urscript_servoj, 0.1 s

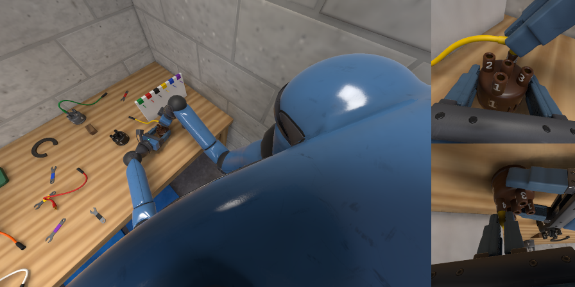R joints -8 14 106 15 -88 -23, 597 -79 86, 48 33 -81, -58 81 0, 11. L joints -12 9 83 62 -51 110, 591 -53 31, 48 -81 -33, -86 -51 0, 70. Torso joints 617. Base. Camera 76 -37 722, 35 -27 -90, -60 -80 0
servoj([-0.1472, 0.2488, 1.8507, 0.2644, -1.5349, -0.4045]) # right
rq_move(226) # right
servoj([-0.2144, 0.1654, 1.4457, 1.0886, -0.8890, 1.9229]) # left
rq_move(66) # left
set_torso([0.617])
set_base([0.000, 0.000, 0.0000])

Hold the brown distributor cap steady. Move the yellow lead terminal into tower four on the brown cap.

servoj([-0.1484, 0.2621, 1.8491, 0.2605, -1.5667, -0.3980]) # right
rq_move(254) # right
servoj([-0.2167, 0.1662, 1.4417, 1.0756, -0.8949, 1.9263]) # left
rq_move(106) # left
set_torso([0.616])
set_base([0.000, 0.000, -0.0006])
